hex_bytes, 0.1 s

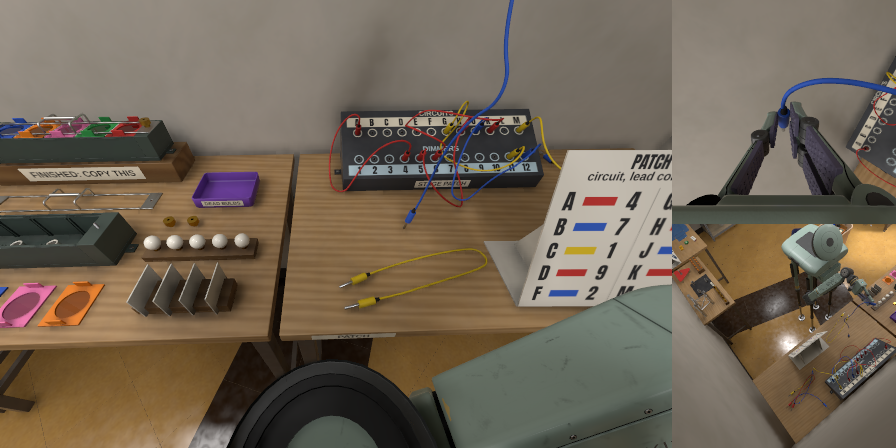R 138 -93 464, 14 9 99, 37 92 -14, 15. Base. Head -2 47. Camera 1311, 0 73 68, 100 0 0

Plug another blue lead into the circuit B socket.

84E78980382882F7C0FFF800800800800800
